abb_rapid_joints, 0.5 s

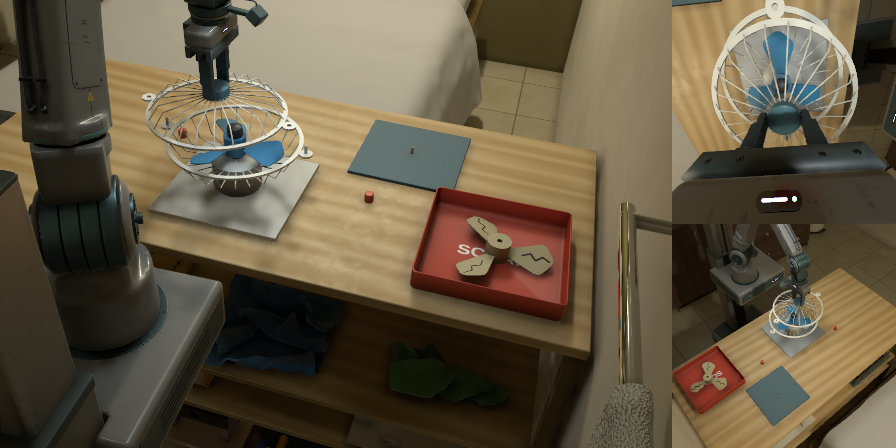R joints -28 15 -32 111 10 56 85, 497 3 222, 1 0 -100, -100 6 -1, 47. Torso joints 500. Base. Camera -529 -448 816, 76 17 -63, 24 -97 4
MoveAbsJ [-28.1,15.4,-32.2,111.0,9.8,55.7,84.5], vmax, fine, tool0;
g_MoveTo 47.0;
Set_torso [500.1];
Set_base [0.0,0.0,0.0];

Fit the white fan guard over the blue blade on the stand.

MoveAbsJ [-24.0,18.1,-32.2,112.7,11.9,51.8,78.9], vmax, fine, tool0;
g_MoveTo 37.0;
